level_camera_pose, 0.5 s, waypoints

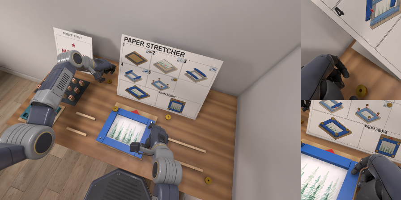R 6 623 153, -40 90 15, 35 0 94, 44, tips 17 7 123, 15 89 124, 6 43 74, -10 40 66, -22 39 59. L -201 626 464, 0 100 0, -62 0 -78, 24, tips 16 -20 106, 16 -74 108, 7 -44 74, -10 -40 66, -21 -39 59. Base. Camera 1470, 3 88 47, 100 -4 0
R501656288460590515535500594044t500500500i500500500m500500500r500500500l500500500 L450657366500600500438500422024t500500500i500500500m500500500r500500500l500500500 B500500500

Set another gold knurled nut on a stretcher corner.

R501658287459590513535502594029t497503500i499497500m499500500 L450666366
